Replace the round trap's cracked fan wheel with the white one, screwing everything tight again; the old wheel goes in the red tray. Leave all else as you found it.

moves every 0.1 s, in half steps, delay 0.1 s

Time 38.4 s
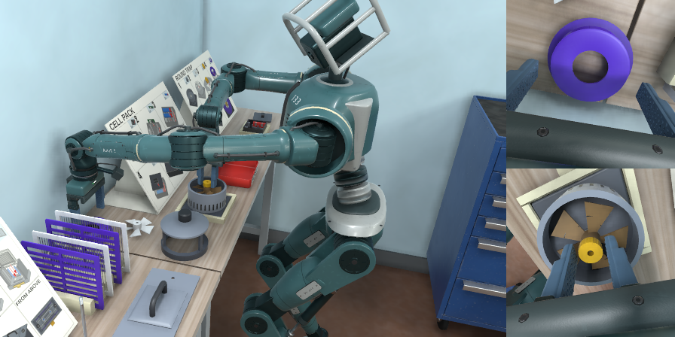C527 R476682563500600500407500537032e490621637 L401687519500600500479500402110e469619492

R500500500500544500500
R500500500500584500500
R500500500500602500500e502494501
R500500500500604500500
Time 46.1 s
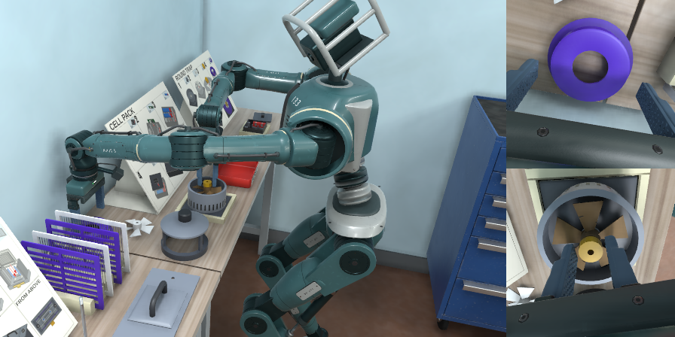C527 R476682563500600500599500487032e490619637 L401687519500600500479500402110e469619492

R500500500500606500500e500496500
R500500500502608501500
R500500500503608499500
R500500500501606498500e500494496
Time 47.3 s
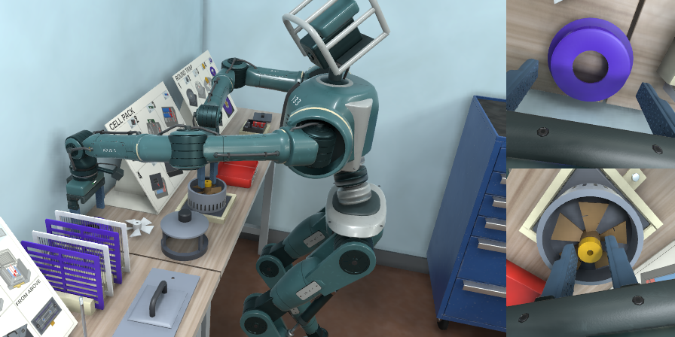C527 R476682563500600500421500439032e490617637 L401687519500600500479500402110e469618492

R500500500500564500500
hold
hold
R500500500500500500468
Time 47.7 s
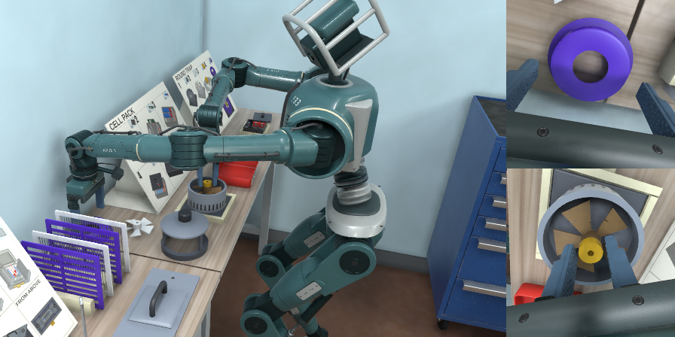C527 R476682563500600500404500473032e490616637 L401687519500600500479500402110e469618492

hold
hold
hold
hold
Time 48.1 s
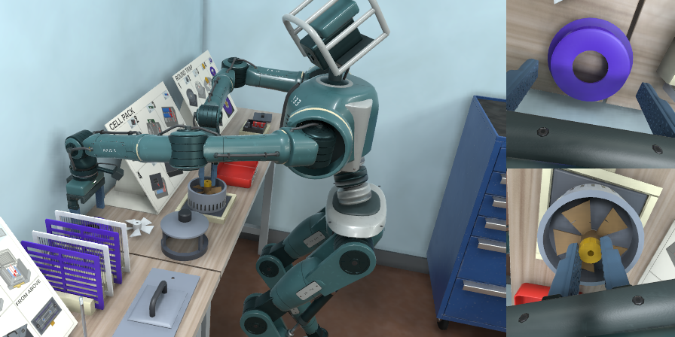C527 R476682563500600500404500473022e490616637 L401687519500600500479500402110e469618492

hold
R500500500500454500500
R500500500500406500500
R500500500500388500500e500500500
R500500500500388500500
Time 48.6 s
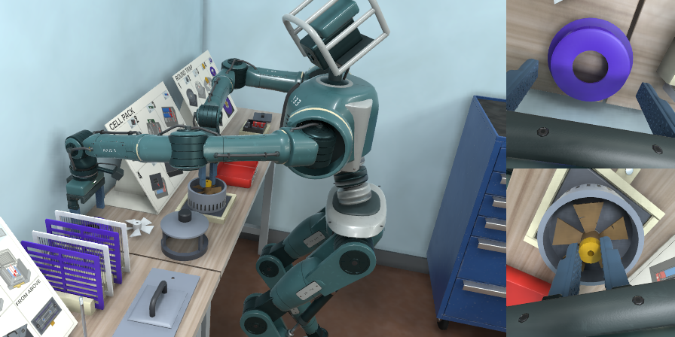C527 R476682563500600500424500435022e490617637 L401687519500600500479500402110e469618492

R500500500500386500500
R500500500498386499500
R498500499498388499500e500500500
R498500499497388501500
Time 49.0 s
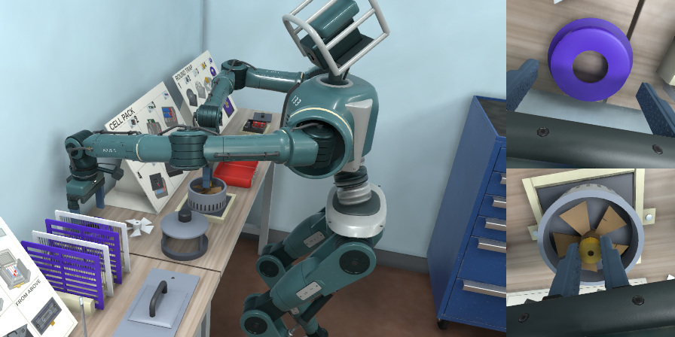C527 R476682563500600500497500400022e490618637 L401687519500600500479500402110e469618492

R498500499497388501500
R500500500500388500500
R501500498498388499500e500502500
R501500498498388499500
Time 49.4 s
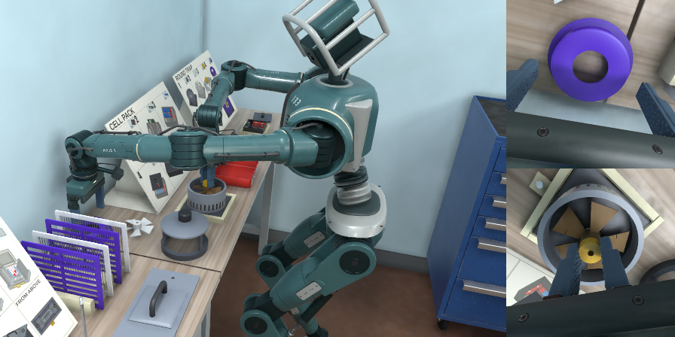C527 R476682563500600501572500431022e490619637 L401687519500600500479500402110e469618492

R500500500497388501500
R500500500498386499500
R500500500498386499500e500500500
R501500498498388499500
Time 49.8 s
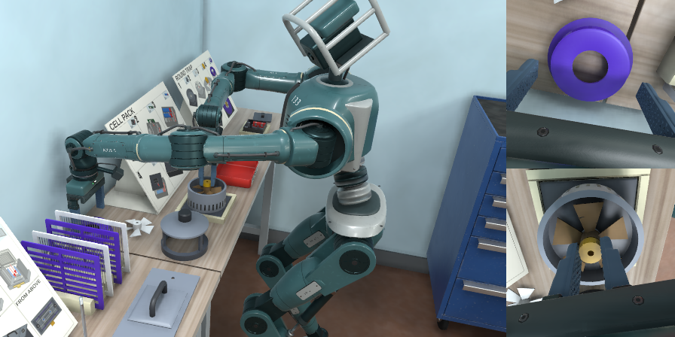C527 R476682563500600500600500508022e490620637 L401687519500600500479500402110e469618492

R501500498498388499500
R500500500497388501500
R500500500498388499500e500500500
R500500500498388499500
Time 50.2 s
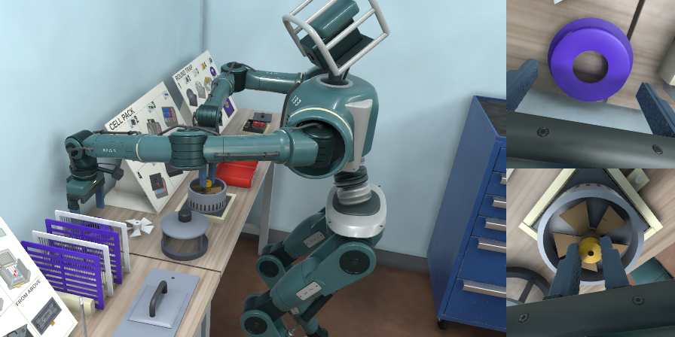C527 R476682563500600500562500579022e490620637 L401687519500600500479500402110e469618492

R500500500497386501500
R500500500497388501500e500498500
R500500500497388501500
R500500500497386501500
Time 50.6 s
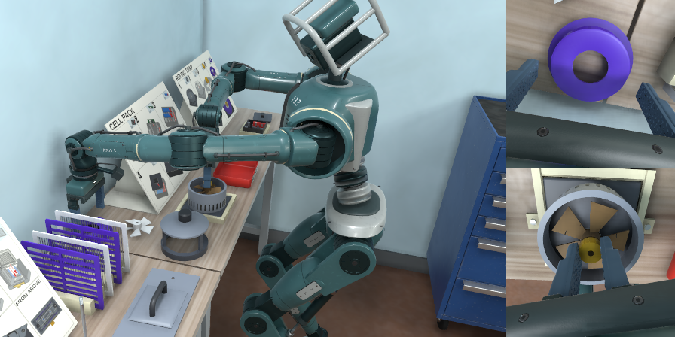C527 R476682563500600500484500599022e490620637 L401687519500600500479500402110e469618492

R500500500498386499500
R500500500498394499500
R500500500498436499500
R500500500498476499510e500496500
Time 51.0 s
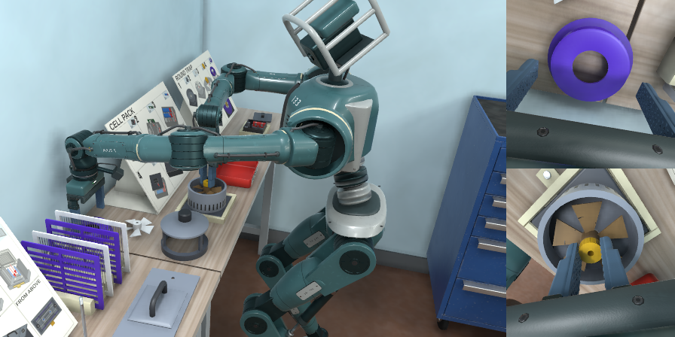C527 R476682563500600501419500559022e490621637 L401687519500600500479500402110e469618492

hold
hold
hold
R500500500500508500500
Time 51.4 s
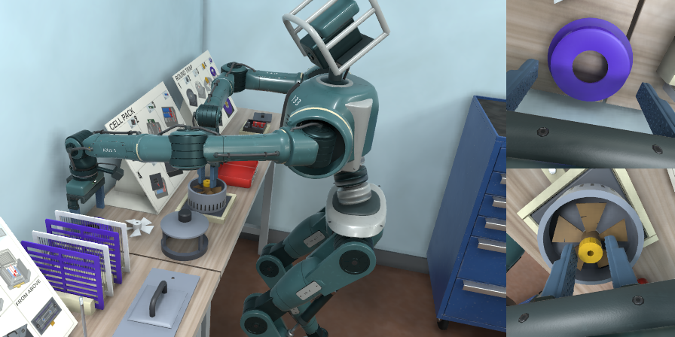C527 R476682563500600500416500555032e490621637 L401687519500600500479500402110e469618492

R500500500500544500500
R500500500500584500500
R500500500500602500500e500498500
R500500500500606500500
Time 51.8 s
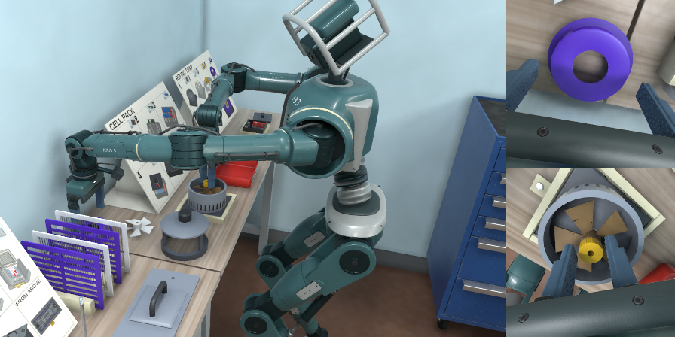C527 R476682563500600500446500584032e490621638 L401687519500600500479500402110e469618492

R500500500502606501500
R500500500501606498500e500496496
R500500500501606498500
R500500500500604500500
